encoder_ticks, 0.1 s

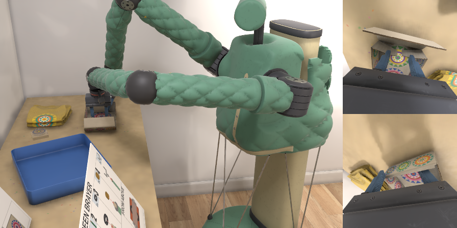R joints 130 -5 133 128 107 41 -1, 573 -576 47, 36 -11 -92, -74 56 -36, 85. L joints 100 -9 -103 84 -77 71 -18, 626 -385 60, -3 -9 -100, 95 -31 0, 50. Torso joints 507. Base. Camera 1042 1259 825, -39 -82 -41, -90 43 0
3531,1995,3564,3509,3265,2511,2041,85,3188,1948,876,3009,1169,2860,1847,50,507,0,0,2048

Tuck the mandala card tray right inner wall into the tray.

3520,1977,3551,3534,3360,2556,1906,89,3185,1947,872,3008,1167,2859,1846,51,506,0,0,2048
